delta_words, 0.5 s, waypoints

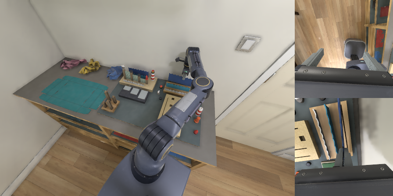R 298 611 694, 0 100 1, 40 -1 92, 2. L -588 249 -46, 0 100 0, 54 0 84, 110. Base. Head -57 51. Camera 747, 0 78 62, 100 0 0

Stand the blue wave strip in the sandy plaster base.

R left 21 up 18 near 106 tipaway 1 cw 32 tipleft 1 close 2 L near 1 tipaway 0
